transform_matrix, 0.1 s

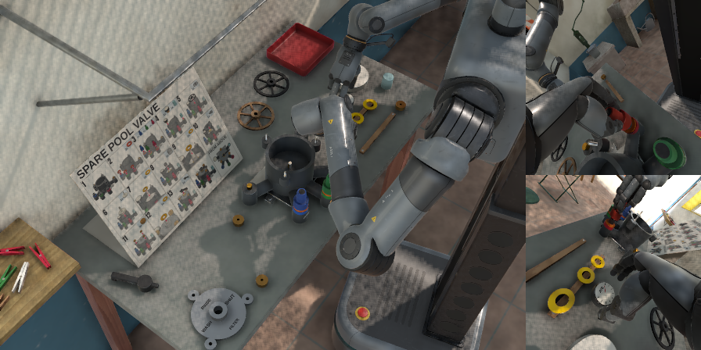R 380 -217 59, -1 1 -100, 18 98 1, 70, tips 16 3 124, 27 90 125, 6 90 124, -13 40 66. L 323 25 120, -2 -3 -100, 42 90 -4, 16, tips 16 -28 123, 25 -61 125, 6 -60 124, -14 -43 56. Camera 127 1063 1407, 22 -55 -80, -93 -37 0
right matrix: -0.985 0.175 -0.005 0.380 0.175 0.985 0.007 -0.217 0.006 0.006 -1.000 0.059; gripper: 0.070; thumb: 0.016 0.003 0.124; index: 0.027 0.090 0.125; middle: 0.006 0.090 0.124; ring: -0.013 0.040 0.066
left matrix: -0.906 0.424 -0.016 0.323 0.424 0.905 -0.033 0.025 0.000 -0.036 -0.999 0.120; gripper: 0.016; thumb: 0.016 -0.028 0.123; index: 0.025 -0.061 0.125; middle: 0.006 -0.060 0.124; ring: -0.014 -0.043 0.056

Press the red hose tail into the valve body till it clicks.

right thumb: 0.016 0.003 0.123; index: 0.028 0.090 0.125; middle: 0.006 0.091 0.124
left matrix: -0.906 0.423 -0.019 0.324 0.423 0.904 -0.059 0.024 -0.008 -0.062 -0.998 0.116; gripper: 0.001; thumb: 0.020 -0.052 0.115; index: 0.024 -0.045 0.118; middle: 0.006 -0.052 0.120; ring: -0.013 -0.042 0.056
